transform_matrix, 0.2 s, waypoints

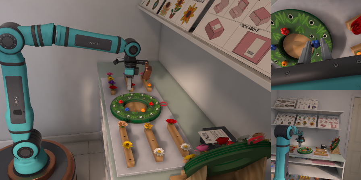R 619 156 946, 0 0 -100, 9 100 0, 23. Base. Camera 629 -953 1499, 2 89 -46, 100 0 4
matrix: -0.996 0.090 -0.001 0.619 0.090 0.996 0.003 0.156 0.001 0.002 -1.000 0.946; gripper: 0.023
base: 0.000 0.000 0.000

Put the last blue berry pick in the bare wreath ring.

matrix: -0.996 0.089 0.001 0.620 0.089 0.996 -0.005 0.141 -0.001 -0.005 -1.000 0.926; gripper: 0.017
